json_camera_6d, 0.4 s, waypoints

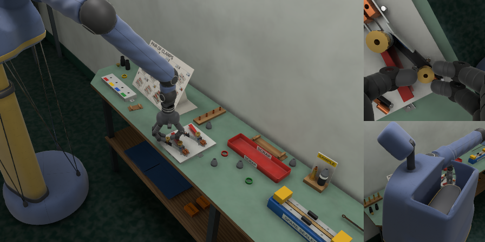R -69 89 1686, -3 78 62, -100 1 -6, 19, tips 0 -21 158, 15 20 160, -15 20 160. Base. Camera 1163, 2 -78 -63
{"arm": {"position": [-0.069, 0.089, 1.686], "rotation": [0.057, 0.622, -0.781, -0.998, 0.014, -0.062], "gripper": 0.019, "thumb": [0.000, -0.021, 0.158], "index": [0.015, 0.020, 0.160], "middle": [-0.015, 0.020, 0.160]}, "base": [0.000, 0.000, 0.000]}

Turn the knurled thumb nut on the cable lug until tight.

{"arm": {"position": [-0.069, 0.088, 1.686], "rotation": [0.759, 0.417, -0.499, -0.651, 0.460, -0.605], "gripper": 0.019, "thumb": [0.000, -0.021, 0.158], "index": [0.015, 0.020, 0.160], "middle": [-0.015, 0.020, 0.160]}, "base": [0.000, 0.000, 0.000]}
